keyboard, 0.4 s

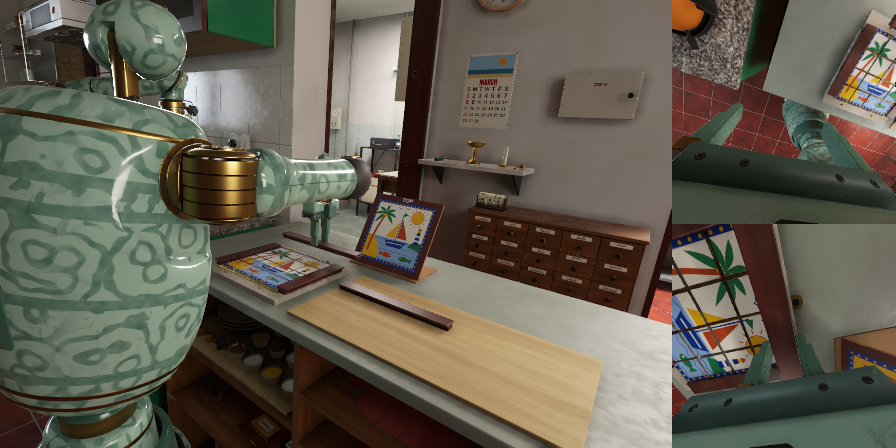R -30 334 1064, 0 100 -1, 63 1 77, 34. L -454 118 1090, 0 100 0, 85 0 -53, 110. Base. Camera 413, 1 26 97, 100 -6 0

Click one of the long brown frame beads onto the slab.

R> a24 f15 w23 x13
